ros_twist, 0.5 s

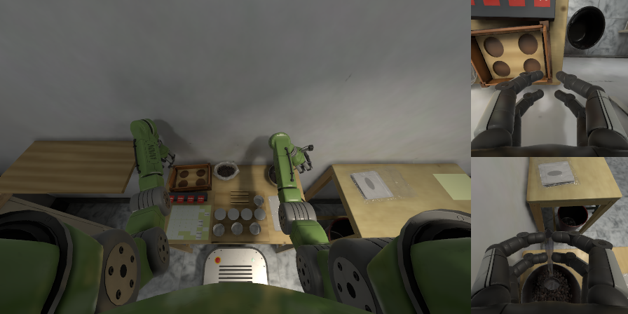R 536 -368 166, -2 -72 -69, -100 2 0, 7, tips 18 -12 130, 18 11 130, -18 10 130, -18 -10 130. L 555 364 149, 0 0 -100, 1 100 0, 19, tips 18 17 146, 18 -17 146, -18 -17 147, -18 17 146. Base. Head 0 55. Camera 106 0 852, 57 0 -82, 0 -100 0

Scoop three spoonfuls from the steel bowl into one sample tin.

right_twist: {linear: {x: -0.001, y: 0.016, z: -0.115}, angular: {x: 0.21, y: 0.00, z: -0.05}}
right_gripper: {position: 0.000}
right_thumb: {thumb_x: 0.000, thumb_y: 0.003, thumb_z: -0.001}
right_index: {index_x: 0.000, index_y: -0.002, index_z: 0.000}
right_middle: {middle_x: 0.000, middle_y: 0.000, middle_z: 0.000}
right_ring: {ring_x: 0.000, ring_y: 0.002, ring_z: 0.000}
left_twist: {linear: {x: 0.000, y: 0.000, z: 0.000}, angular: {x: 0.00, y: 0.00, z: 0.00}}
left_gripper: {position: 0.019}
left_thumb: {thumb_x: 0.000, thumb_y: 0.000, thumb_z: 0.000}
left_index: {index_x: 0.000, index_y: 0.000, index_z: 0.000}
left_middle: {middle_x: 0.000, middle_y: 0.000, middle_z: 0.000}
left_ring: {ring_x: 0.000, ring_y: 0.000, ring_z: 0.000}
cmd_vel: {linear: {x: 0.000, y: 0.000}, angular: {z: 0.000}}
head: {pan: 0.00, tilt: 0.00}
